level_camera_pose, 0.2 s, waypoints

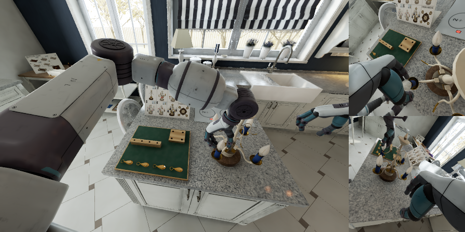R 678 418 399, 0 100 0, -82 1 57, 46, tips 21 25 153, 30 91 154, 6 92 154. L 231 469 353, 36 90 -23, 77 -43 -48, 43, tips 22 -27 153, 29 -90 155, 6 -89 155. Base. Head 13 40. Camera 697, 0 64 77, 100 0 0
R669605350500600500418501557046t500500500i500500500m500500500 L558617338536590477577457452043t500500500i500500500m500500500 B500500500 E500500

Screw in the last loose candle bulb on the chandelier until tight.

Ri500499500 L558617338536590477577457452032t500493500i500507500m500505500 E499500
